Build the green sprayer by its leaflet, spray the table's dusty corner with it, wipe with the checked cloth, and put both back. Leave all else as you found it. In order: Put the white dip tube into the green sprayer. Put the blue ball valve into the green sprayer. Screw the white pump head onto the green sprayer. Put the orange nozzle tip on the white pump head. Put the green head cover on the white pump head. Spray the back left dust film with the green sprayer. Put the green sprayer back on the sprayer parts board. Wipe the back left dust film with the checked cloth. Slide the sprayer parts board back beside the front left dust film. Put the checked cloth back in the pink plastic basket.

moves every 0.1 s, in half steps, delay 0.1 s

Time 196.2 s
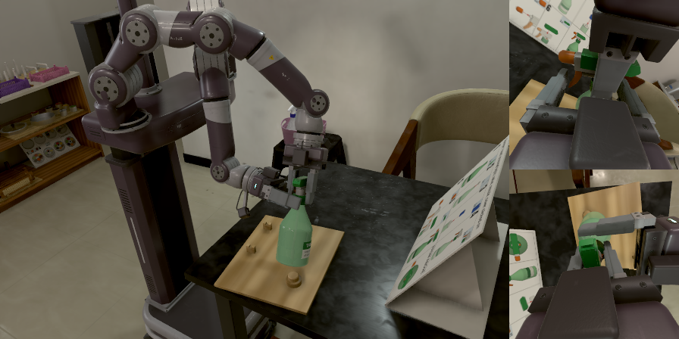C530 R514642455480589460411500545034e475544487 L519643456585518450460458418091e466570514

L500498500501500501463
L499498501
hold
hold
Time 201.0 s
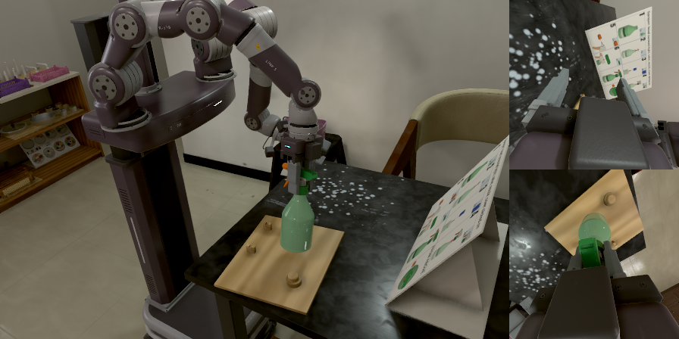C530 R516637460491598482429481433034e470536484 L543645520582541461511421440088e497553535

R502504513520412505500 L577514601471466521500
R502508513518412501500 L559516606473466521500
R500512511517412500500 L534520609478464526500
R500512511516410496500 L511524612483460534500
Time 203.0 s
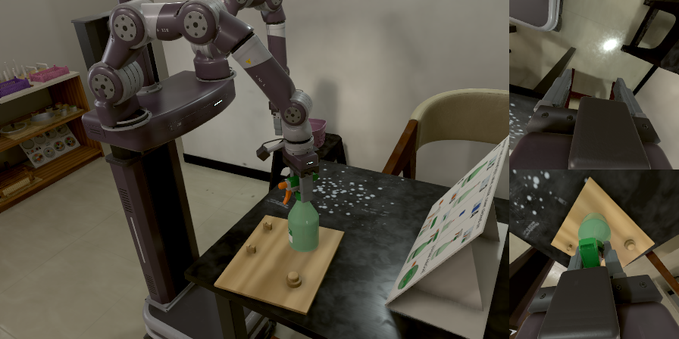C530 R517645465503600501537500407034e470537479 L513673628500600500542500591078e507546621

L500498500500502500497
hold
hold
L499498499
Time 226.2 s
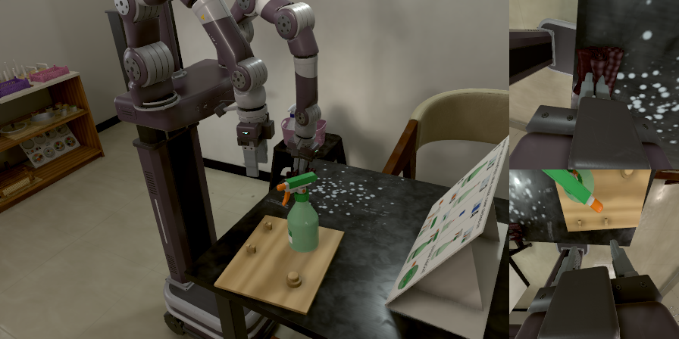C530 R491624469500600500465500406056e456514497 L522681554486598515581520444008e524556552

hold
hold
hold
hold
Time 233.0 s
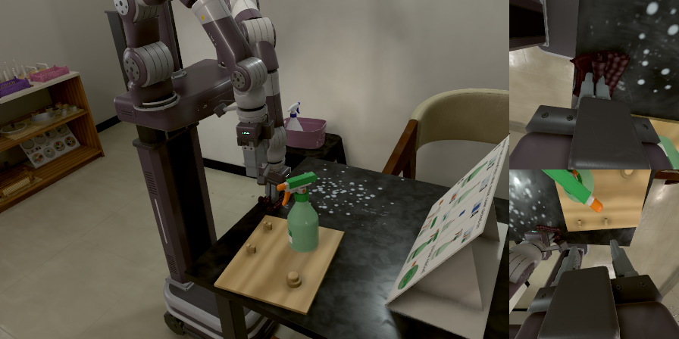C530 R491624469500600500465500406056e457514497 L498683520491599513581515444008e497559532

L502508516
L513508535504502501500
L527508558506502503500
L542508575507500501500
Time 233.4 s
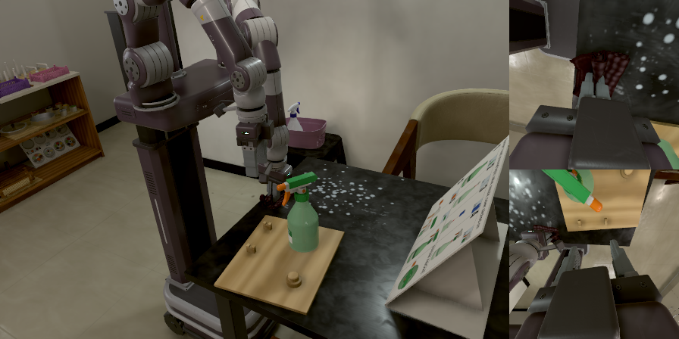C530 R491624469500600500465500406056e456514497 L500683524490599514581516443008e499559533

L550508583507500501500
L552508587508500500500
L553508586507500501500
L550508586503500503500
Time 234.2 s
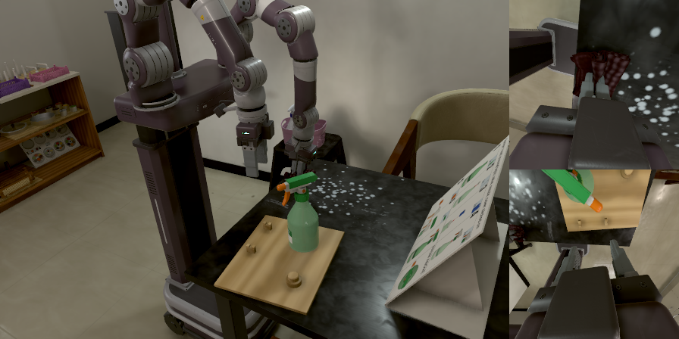C530 R491624469500600500465500406056e456514497 L522683556485598515581521444008e524557550

L534506542500500503500
L541506507
L553508474
L569506453
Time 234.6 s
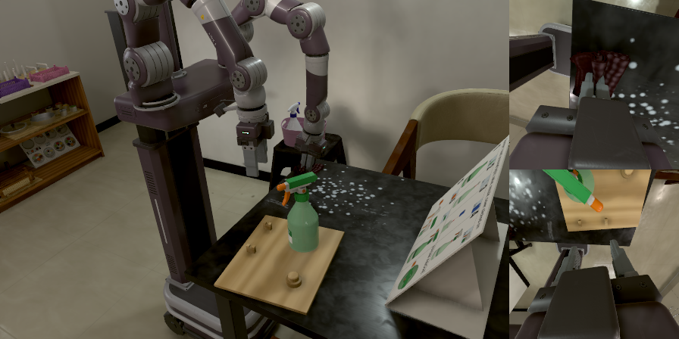C530 R491624469500600500465500406056e456514497 L530683562483598514580522444008e533558559

L579506443499500499500
L584508440496500493500
L586508441491500489500
L589508438489500483500
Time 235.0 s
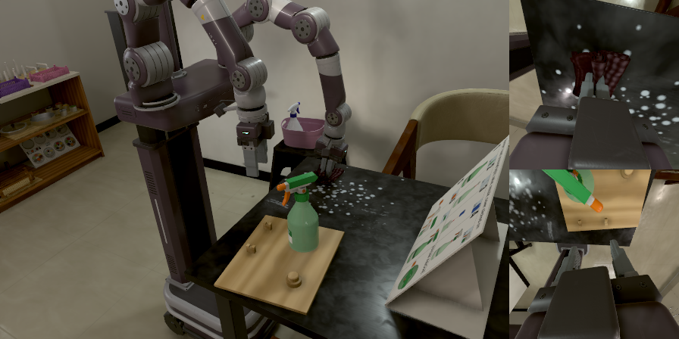C530 R491624469500600500465500406056e456514497 L547683550486598512581519444008e535561557

L589508438486500480500
L587508437484500479500
L589508438484500479500
L589508438484500479500
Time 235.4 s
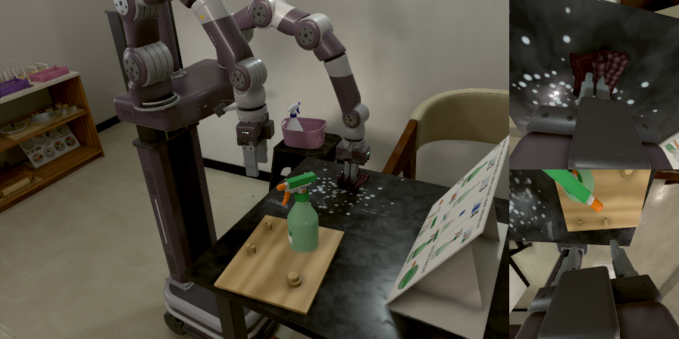C530 R491624469500600500465500406056e456514497 L565683537498600502582503443008e538565557

L583508441484500479500
L570508448486500480500
L548508457490500485500
L514508460
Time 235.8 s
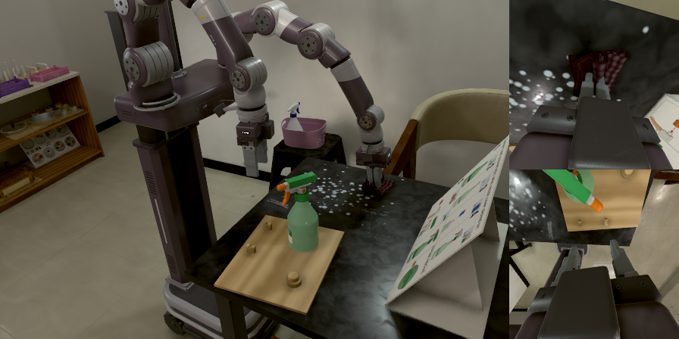C530 R491624469500600500465500406056e456514497 L582683526510599493581488443008e539572556

L483508458496500496500
L466510452496500499500
L459510451
L461510454497500500500
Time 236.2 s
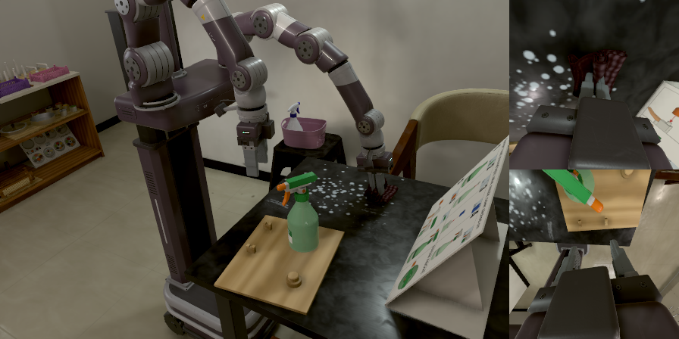C530 R491624469500600500465500406056e456514497 L579683517513599491581484444008e537574552

L462510471497500503500
L452510503501500507500
L437510533509500511500
L421512552513500515500
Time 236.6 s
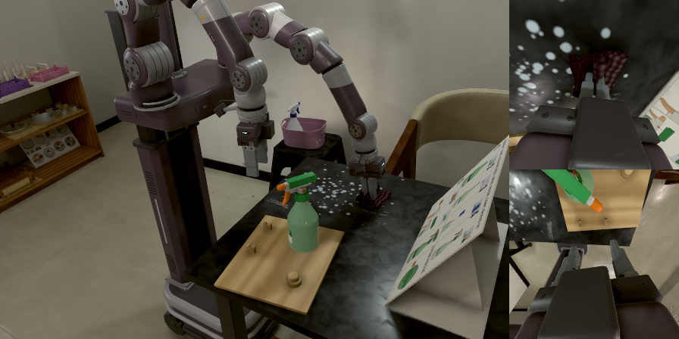C530 R491624469500600500465500406056e456514497 L571683513511599491581486444008e533573548

L411512562516500518500
L407510566519500518500
L406510567519500518500
L409510565519500518500
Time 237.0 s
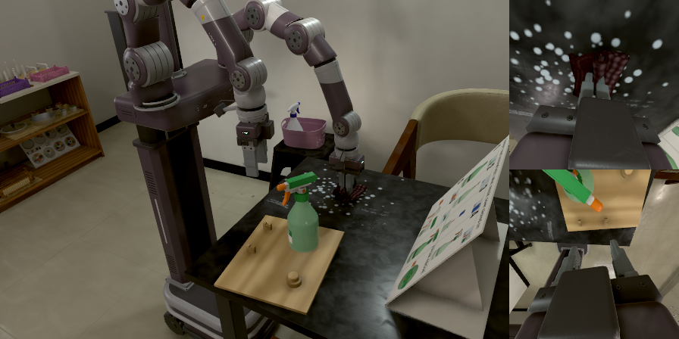C530 R491624469500600500465500406056e456514497 L554683524500600502582501443008e530566548

L407510566519500518500
L406508567520500517500
L410508563519500515500
L426508553
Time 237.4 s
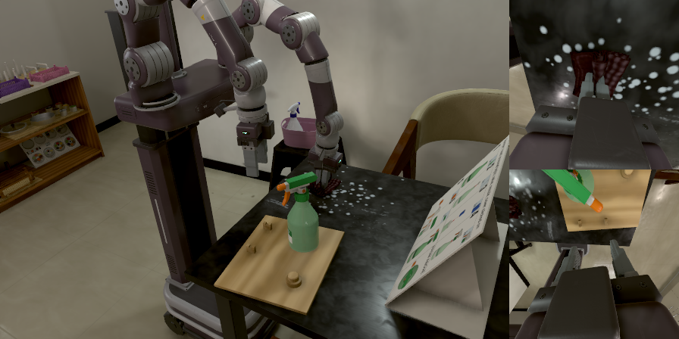C530 R491624469500600500465500406056e456514497 L537683537489599513581516444008e527561547

L440508536507500504500
L455508506
L460508478506502500500
L460508458
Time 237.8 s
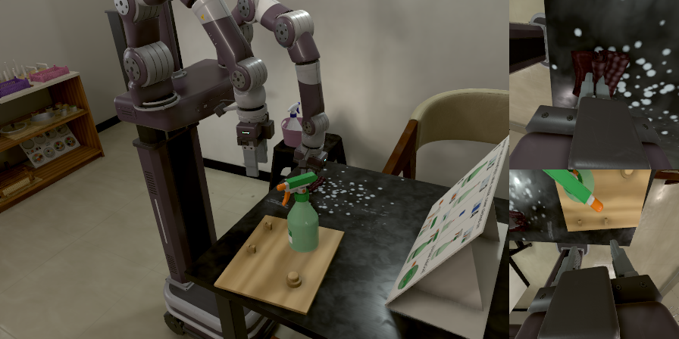C530 R491624469500600500465500406056e456514497 L526683540488598517581520445008e522559545

L460508452501500499500
L464508457
L480508461496500501500
L514508460492500500500
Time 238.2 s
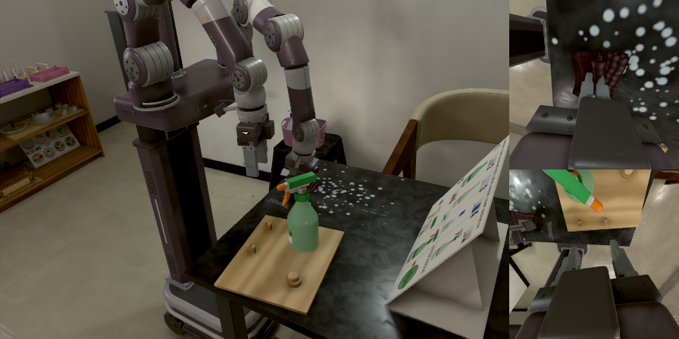C530 R491624469500600500465500406056e457514497 L520683530489598518581519444008e515560539

L548508457487500496500
L573508448484500493500
L586508441482500490500
L590508437479500487500
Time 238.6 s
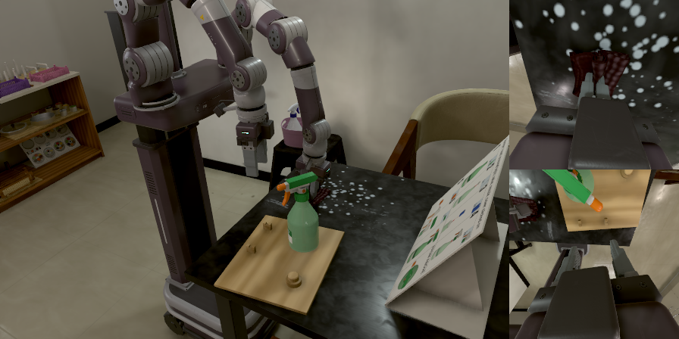C530 R491624469500600500465500406056e456514497 L531683520492599508581511443008e518562540

L591508438479498485500
L591508438480498483500
L590508437480500483500
L590506437480500483500
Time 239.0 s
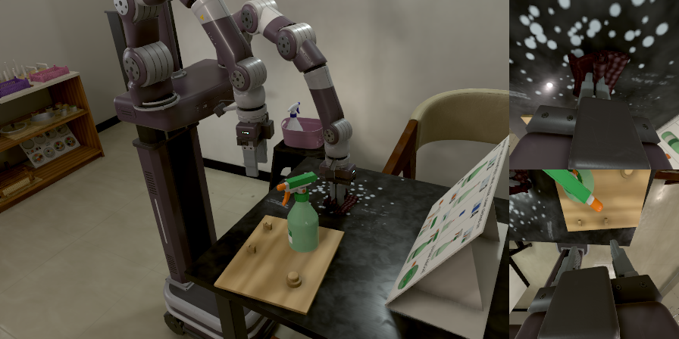C530 R491624469500600500465500406056e456514497 L550683507501600494582496443008e524567541

L587508440480500483500
L574508450484498485500
L555508461487498487500
L528508480
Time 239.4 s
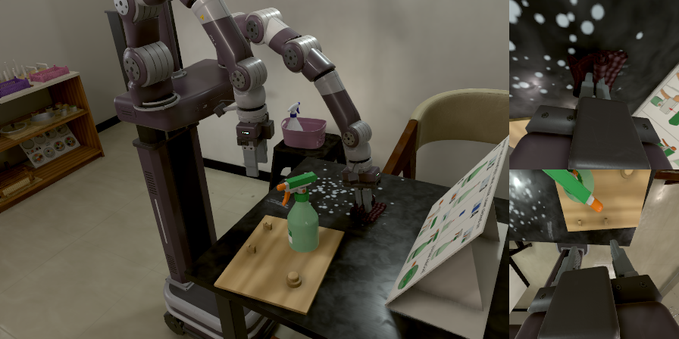C530 R491624469500600500465500406056e456514497 L567683496511598484581481445008e527576542

hold
hold
hold
R508532469500470500500 L497472503
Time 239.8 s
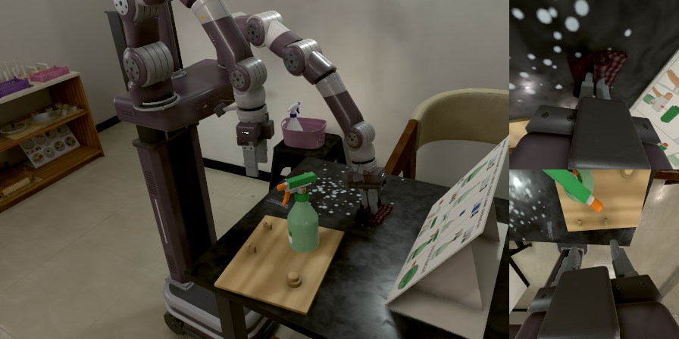C530 R491624469500600500465500406056e456514497 L569683494513597482581479446008e528579543

R515566436500442500497 L497438506
R516582421500428500500 L499426516499498499500
R516580421499426499500 L493436541501494501500
R519580426499424496500 L491460584503486503500
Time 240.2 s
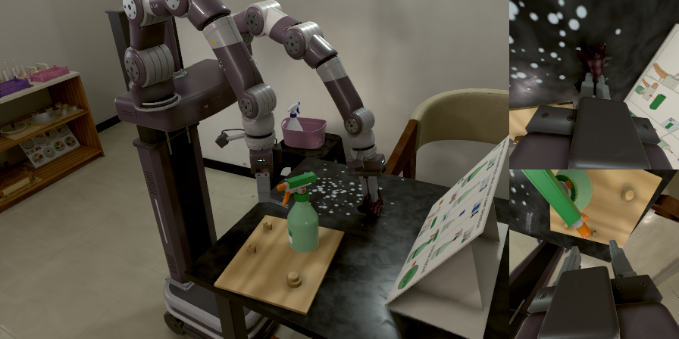C530 R494638456499600502505502400053e463524488 L569672497514597481582478447008e528567543

R528580429499420496500 L490484622504480504500
R535580430497418497500 L489500640504476504500
R540582430497416497500 L490502644504474504500
R545584432497416497500 L490502642506472506500
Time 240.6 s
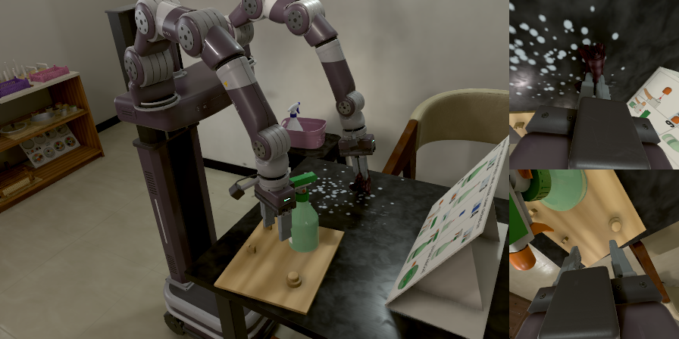C530 R500655440499600502559502420053e469542475 L567668521514598485589481458008e531553552

R542578437497420497500 L489502643506468506500
R526548462496448496500 L489504643503466506500
R508516486496480496500 L490502644503464506500
L489502649504460504500
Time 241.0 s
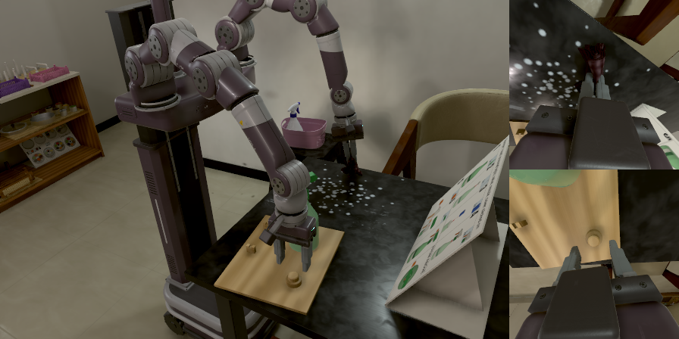C530 R507668430500600501589501454053e474563468 L566669550513599490597485479008e535548566

L486502649504458504500
L482504644503456506500
R500500500 L477506643503454506500
L469506640503454506500
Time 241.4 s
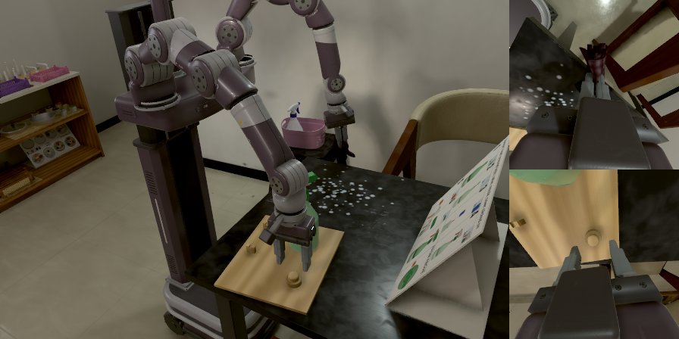C530 R507668430500600500589500454053e473563468 L563670580512599495599489509008e535546585

L462506639503452506500
L452506635503450506500
L442506631501448507500
L435506627501446507500
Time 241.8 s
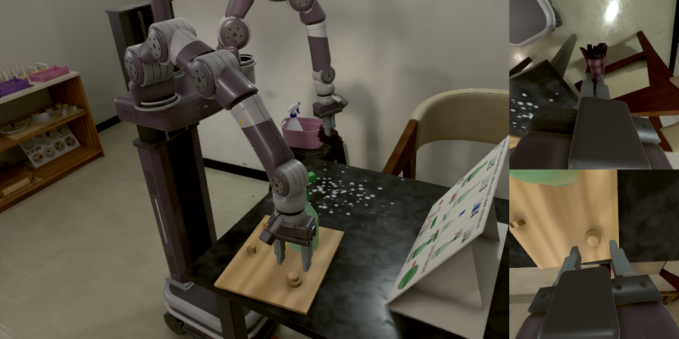C530 R507668430500600500589500454053e473563468 L555671608508600499591493542008e533546604

L429508624501444507500
L426508621501442507500
L425506622501440507500
L425506620500440506500
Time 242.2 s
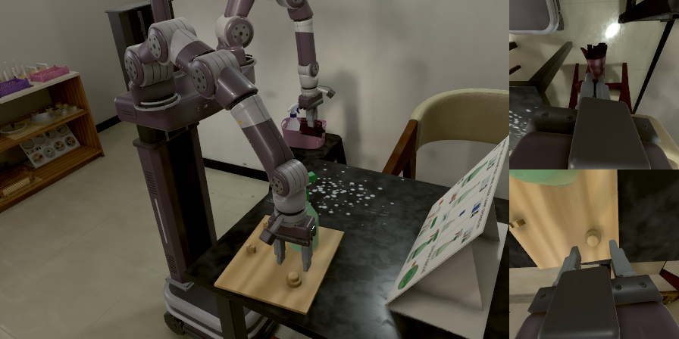C530 R507668430500600500589500454053e473563468 L542672634504600500567497574008e527546624

L429508610500446506500
L454504570501466504500
L479502524503486503500
hold
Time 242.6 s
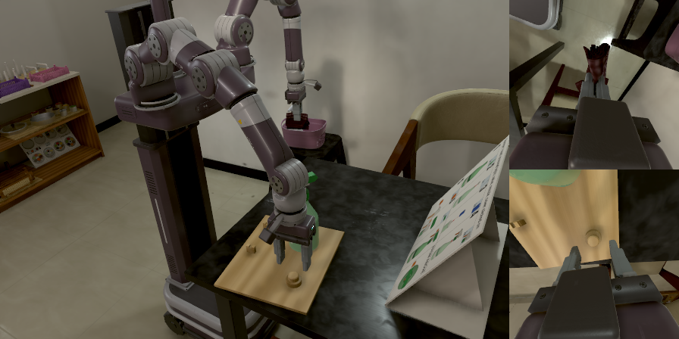C530 R507668430500600500589500454053e473563468 L531673653501600500542500591008e522547644

hold
hold
hold
R499496501
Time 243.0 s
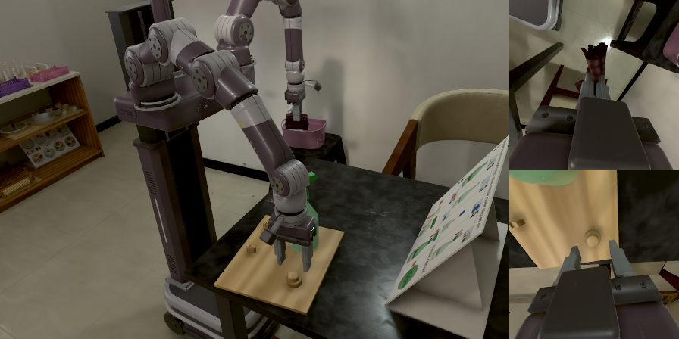C530 R507668430500600500589500454053e473563468 L531673652500600501541499591008e524547645

L496498501
hold
hold
hold
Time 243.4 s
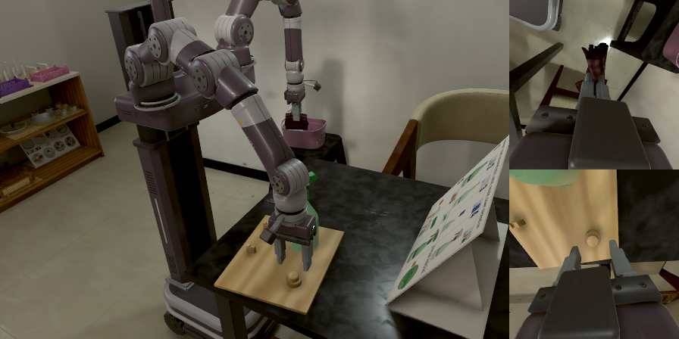C530 R507668430500600500589500454053e474563468 L530673652500600501541499591008e523547645

L525494455499518499500
R499498501 L551488408497536500500
L561486383499546501500
L563486385497548500500
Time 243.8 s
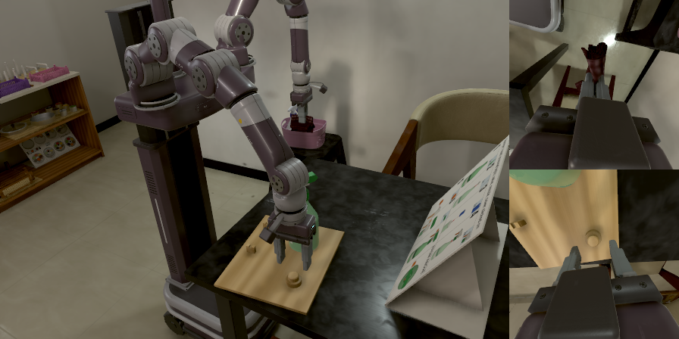C530 R507668430500600500589500454053e474563468 L537672640500600500556500583008e528546637

L563486388496546501500
L560486388496544501500
L553486386496544501500
L544486386494542500500e517494405
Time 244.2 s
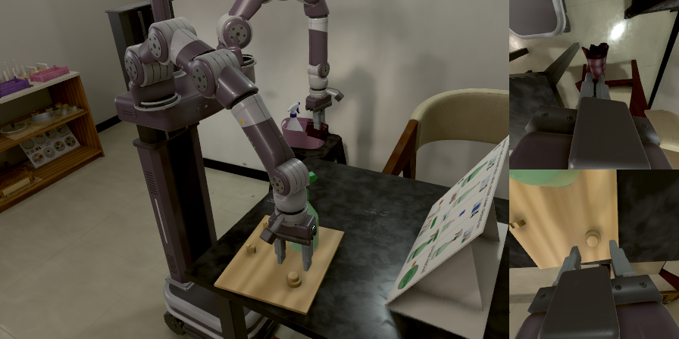C530 R507668430500600500589500454053e474563468 L550670616499600500580501560008e541543617

L527488387496540501500e500496405
L512488385496540501500e491496407
L493490387497538500500
L476494387497540503500
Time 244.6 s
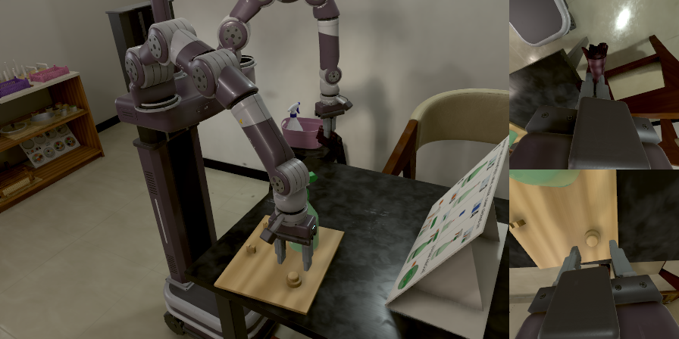C530 R507668430500600500589500454053e473563469 L554668592497600499594503534008e544542597

L461494386497542503500
L449496386497544503500
L439496385497544503500
L437496385497544503500
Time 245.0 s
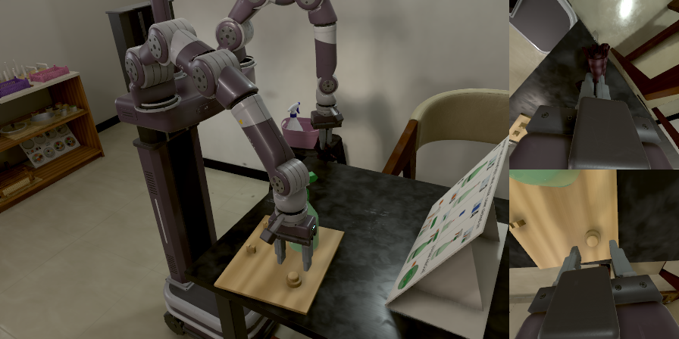C530 R507668430500600500589500454053e473563469 L545668568495600500600505505008e539541576

L438496386497544503500
L438496386499544504500
L437496385499544504500
L437496385499540504500
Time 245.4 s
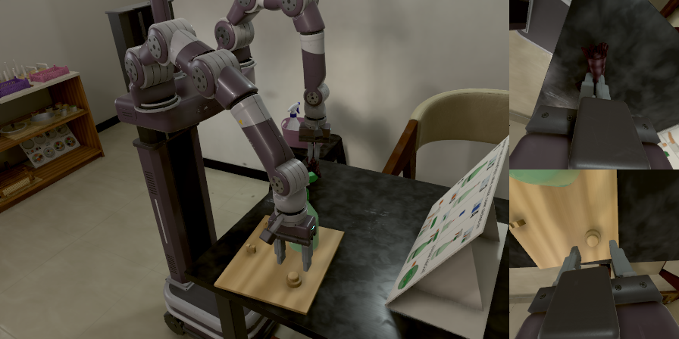C530 R507668430500600500589500454053e473563469 L532667545493600502596507474008e527541556

L438496383497538503500
L438498389497534503500
L445508402499528504500
L457522421500522503500
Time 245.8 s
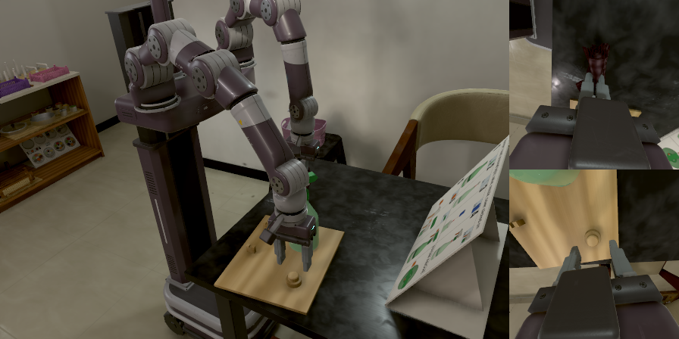C530 R507668430500600500589500454053e473563469 L520667521492600504586509450008e513544541

L474546455499512501500
L490562485
L499558499
L500542500
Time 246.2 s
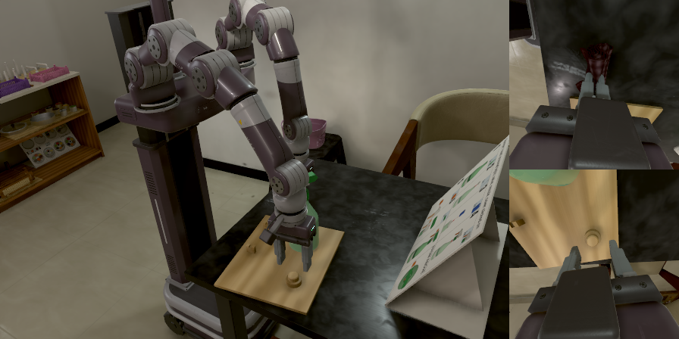C530 R507668430500600500589500454053e473563469 L515678513492600505582510444008e508554534

L500520500
L499506501
hold
L500500503499502501500
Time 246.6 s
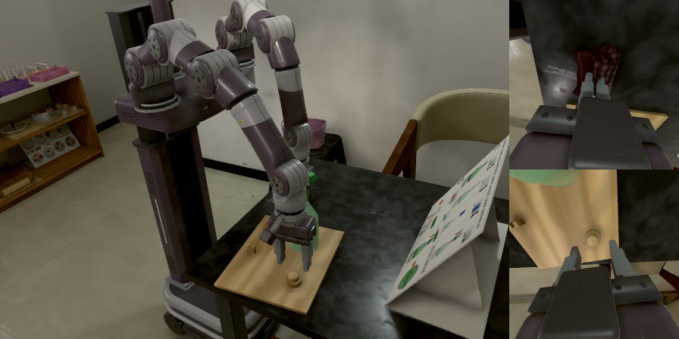C530 R507668430500600500589500454053e473563469 L515682512492600505582509444008e509559533

hold
hold
L496502504
L479510516504500501500
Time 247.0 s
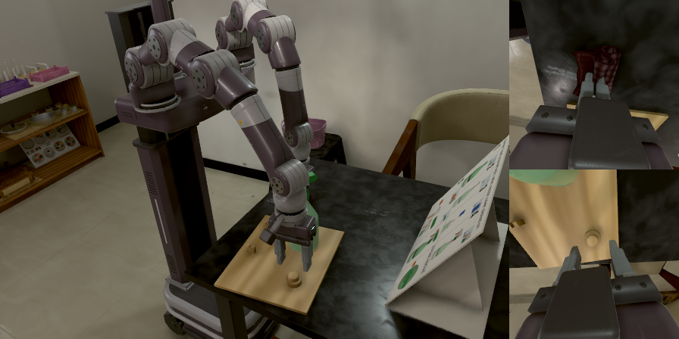C530 R507668430500600500589500454053e473563469 L515682512491600504582510444008e509559533

L461514531510502501500
L440510547513502501500
L427504554514502503500
L433504552510502501500
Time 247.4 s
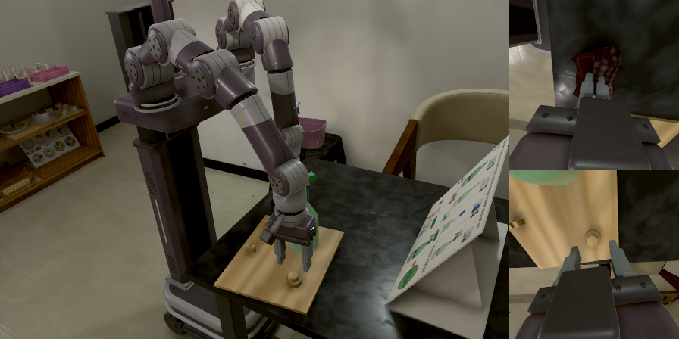C530 R507668430500600500589500454053e473563469 L506683518491599510582514444008e505559532

L451506539506500500500
L493506510
L534508480500500503500
L567508457493500501500
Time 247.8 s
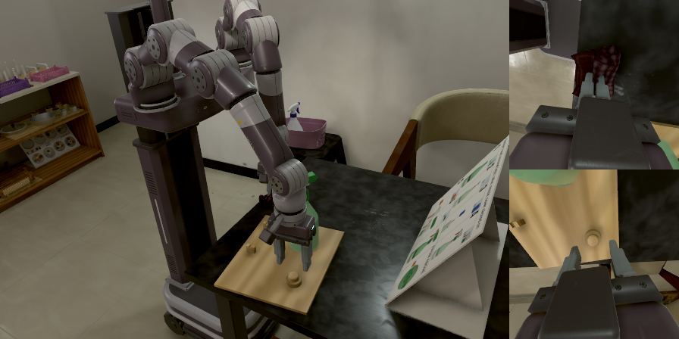C530 R507668430501600500589500454053e474563469 L500683523491599514582516444008e499558530

L584508445484500499500
L591508438480500495500
L591508438479500493500
L593508440479498490500
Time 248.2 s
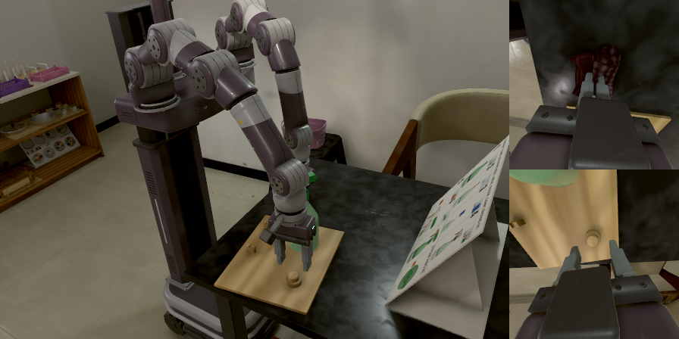C530 R507668430501600500589500454053e474563469 L517683511492600503582509443008e509561533

L593506440479498487500
L594506438479500487500
L593508437479500487500
L593506437477498486500
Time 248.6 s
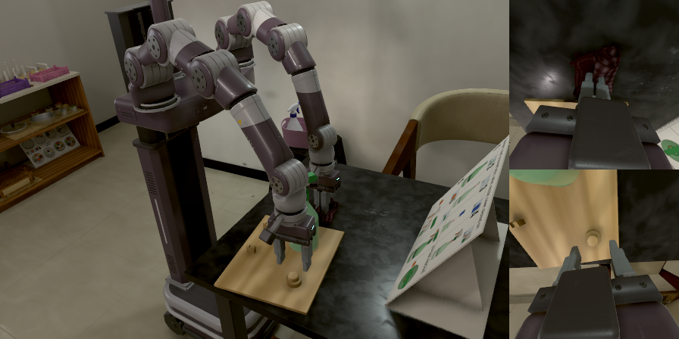C530 R507668430501600500589499454053e473563469 L537683498498599490582495444008e517566535

L591506438479498485500
L591508438479498485500
L590508440480498483500
L580508447481498485500
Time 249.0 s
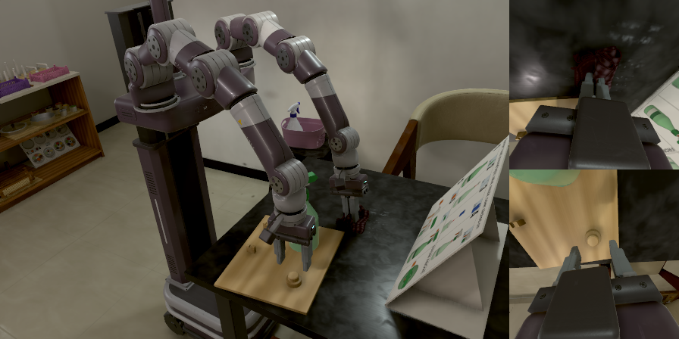C530 R507668430501600500589499454053e473563469 L556682484508597476582480447008e522575537

L566508458484500487500
L538510490493500493500
L513510521500500497500
L499510535504500501500
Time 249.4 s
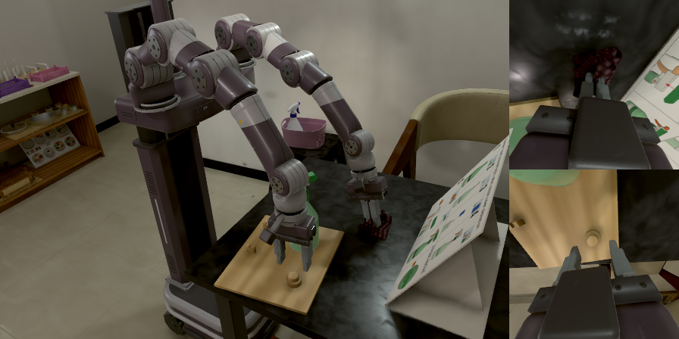C530 R507668430501600500589500454053e473563469 L567682478514594470581471449008e525586539

L496510541506500503500
L508512547508500500500
L523512554511500497500
L537512568513500496500
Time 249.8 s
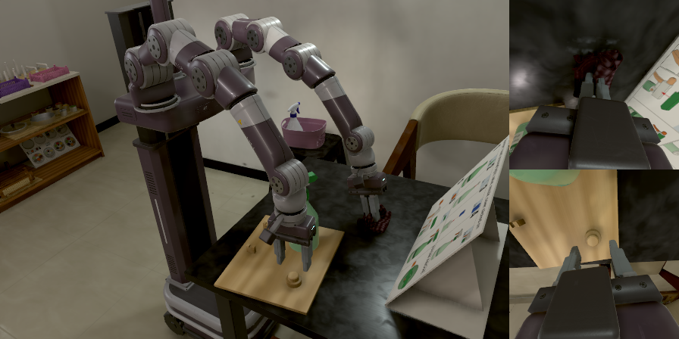C530 R507668430501600500589500454053e473563469 L569682485514595473581473447008e527581540

L546512576516500496500
L543512570513500496500
L532512556508498497500
L516512535
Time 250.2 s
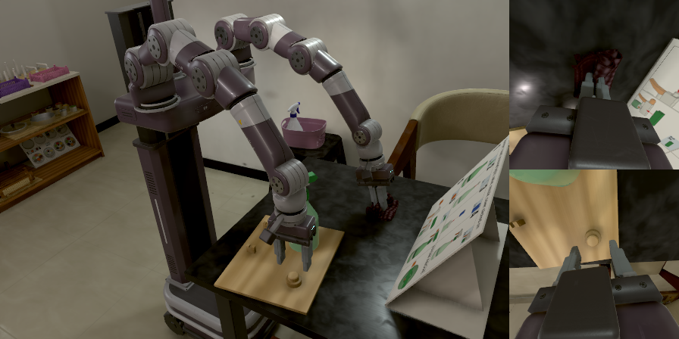C530 R507668430500600500589500454053e473563469 L577682498517597481580475445008e532579544

L506512520503500500500
hold
hold
L496476507
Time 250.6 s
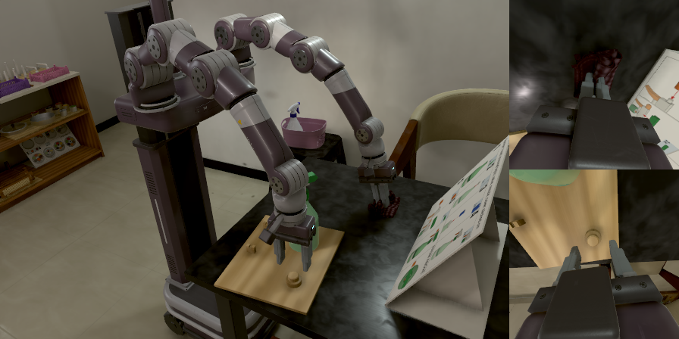C530 R507668430501600500589500454053e473563469 L579682501517597482580476446008e533578546

L496440510
L497424517500498500500
L492432537501494501500
L485458578503488503500
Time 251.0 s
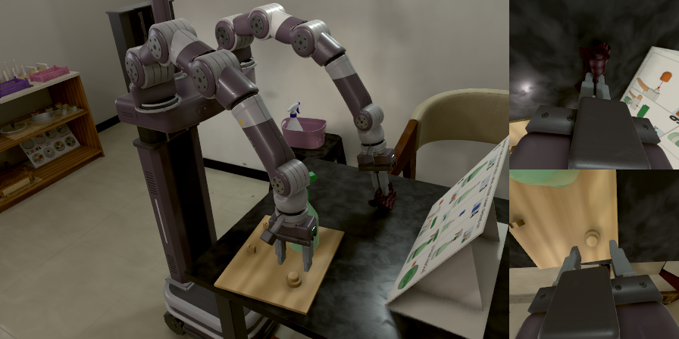C530 R507668430500600500589500454053e473563469 L578672503517597483581476446008e533567546

L480484615504480504500
L479498633504476507500
L477502637504474507500
L477502637504472507500
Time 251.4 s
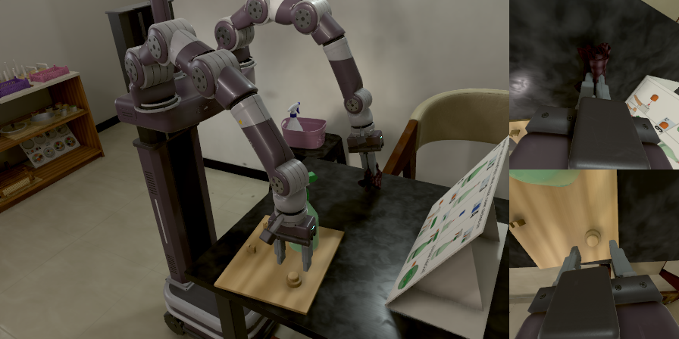C530 R507668430500600500589500454053e473563469 L575668526516598487588480458008e536553554

L476502639504470507500
L474502640503466506500
L476504639503464506500
L476504639503462506500
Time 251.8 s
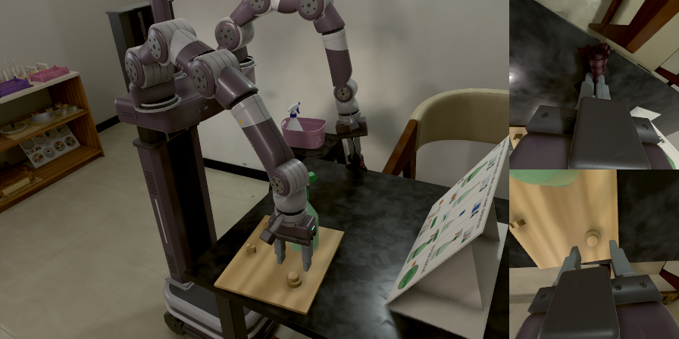C530 R507668430500600500589500454053e473563469 L569669554515599492596484478008e540547567

L475504643503460508500
L472502643501458507500
L467504642501454507500
L462504639501452507500
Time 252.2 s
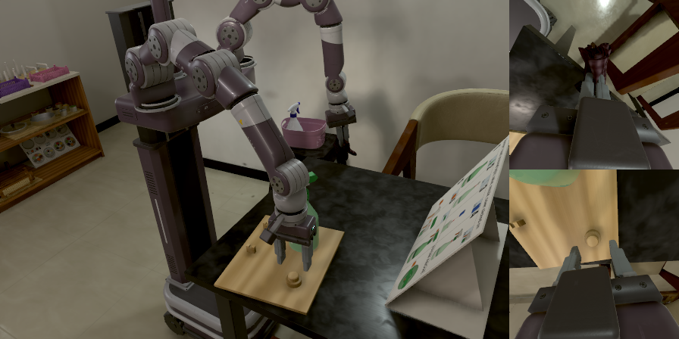C530 R507668430500600500589500454053e473563469 L564670582512599497599489507008e543544584

L456504633500452506500
L446504632500450506500
L442504625501448507500
L438504624501444507500
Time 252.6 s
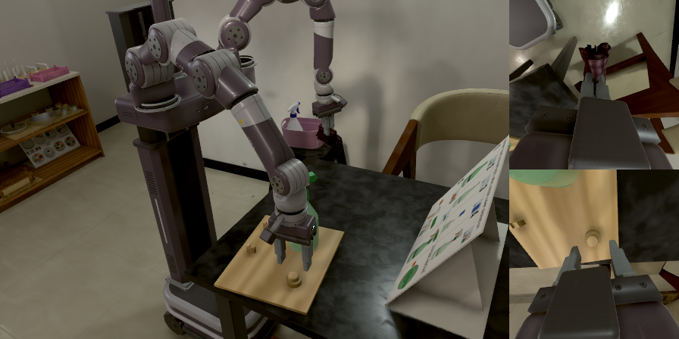C530 R507668430500600500589500454053e473563468 L555671610507600500591493541008e544544606

L433506619500444506500
L430506619500442506500
L430504617499440507500
L432504618499440507500
